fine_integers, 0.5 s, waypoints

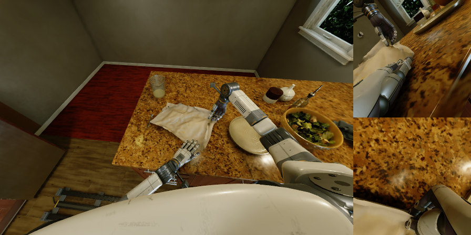R 551 -300 980, -35 61 -71, 41 -58 -70, 0, tips 13 42 125, 20 50 126, 4 51 127, -12 47 121, -28 49 109. L 348 -121 868, 23 -32 -92, -60 69 -40, 31, tips 56 -104 74, 27 -144 96, 4 -155 100, -18 -146 96, -40 -124 84. Base. Head -9 53. Camera 123 -12 1597, 59 -10 -80, -16 -99 0
55082,-30025,98009,-22725,-6920,2185,0,1285,4180,12482,1985,5048,12563,401,5097,12660,-1205,4719,12132,-2778,4885,10948,34831,-12124,86755,-10306,27922,-5945,3062,5566,-10410,7412,2677,-14435,9612,433,-15508,10009,-1766,-14634,9579,-3962,-12352,8403,0,0,0,-1587,9261

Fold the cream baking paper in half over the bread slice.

52046,-31302,97786,-22425,-5836,2293,0,1726,6220,11724,1943,3734,12091,478,4328,12345,-1205,4712,12132,-2776,4880,10948,34748,-11954,86321,-10398,28026,-5688,3096,5585,-10374,7396,2793,-14808,8817,449,-15132,10391,-1756,-14333,9946,-4060,-12156,8661,6,0,3,-1608,9261
